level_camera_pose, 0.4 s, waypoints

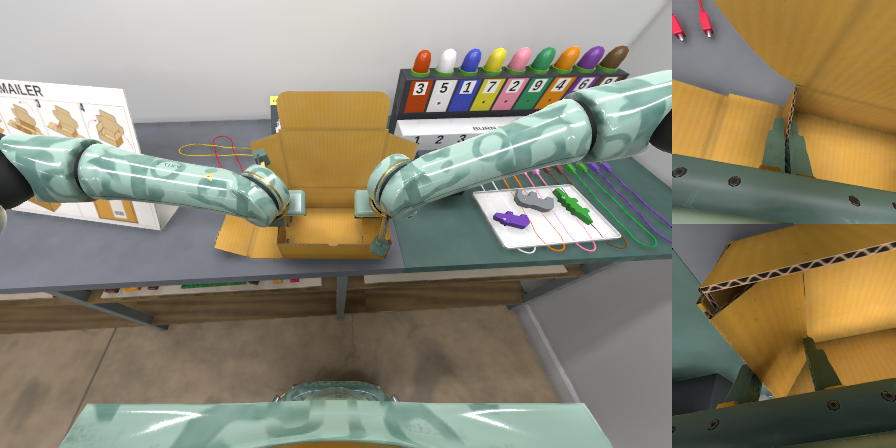R 91 421 331, 0 89 46, -100 1 -2, 43. L -117 424 351, 0 82 58, 100 0 1, 2. Base. Head 0 54. Camera 471, 0 81 58, 100 0 0
R523605333500589546400501498043 L471606338500582558600500501002 B500500500 E500500

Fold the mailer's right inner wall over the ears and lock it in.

R524610333500590543400501499040 L471607338500582557600499502000
